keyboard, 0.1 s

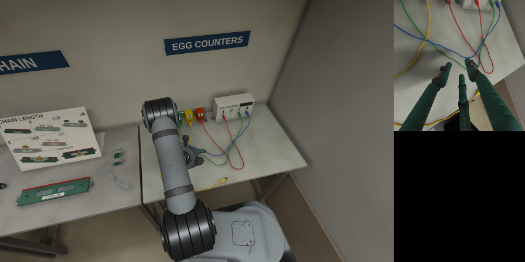R 22 819 500, 41 75 53, 60 -65 46, 42. Base. Camera 919, 0 78 63, 100 0 0

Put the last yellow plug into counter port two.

> d15 f2 s17 e3 l2
